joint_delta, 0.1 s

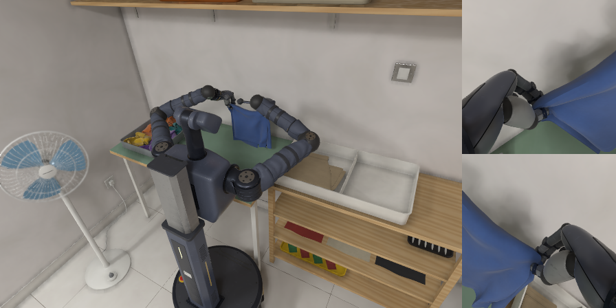R joints 100 26 -75 102 52 -84 64, 602 -28 1080, 31 4 -95, 94 16 31, 2, tips 15 36 124, 20 53 125, 4 53 125, -12 48 122, -27 50 110. L joints 99 51 -73 109 59 -77 54, 606 197 1079, 30 -3 -95, -95 7 -31, 3, tips 18 -38 124, 22 -57 126, 4 -55 126, -13 -49 122, -27 -51 109. Torso joints 582. Base. Camera -640 -687 1880, 64 48 -60, 54 -84 -9

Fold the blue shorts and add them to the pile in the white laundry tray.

R513509511502506495489498t502513495i500493498m500497499r500501500l500501500 L515487508497497489505497t499485495i499511496m500504497r500501500l500500500 B500500500
